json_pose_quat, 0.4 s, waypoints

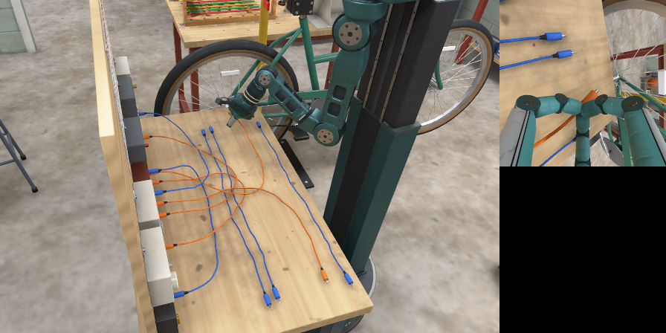R 302 -296 74, 6 -63 -77, -75 -54 39, 2, tips 0 -10 136, 5 3 133, -9 5 136. Base. Camera 796 858 938, -33 -67 -66, -91 41 5
{"arm": {"position": [0.302, -0.296, 0.074], "rotation": [0.294, 0.863, -0.376, 0.162], "gripper": 0.002, "thumb": [0.000, -0.010, 0.136], "index": [0.005, 0.003, 0.133], "middle": [-0.009, 0.005, 0.136]}, "base": [0.000, 0.000, 0.000]}

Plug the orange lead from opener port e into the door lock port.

{"arm": {"position": [0.378, -0.365, 0.111], "rotation": [0.370, 0.892, -0.174, 0.191], "gripper": 0.000, "thumb": [0.000, -0.004, 0.131], "index": [0.002, 0.001, 0.130], "middle": [-0.001, 0.000, 0.130]}}
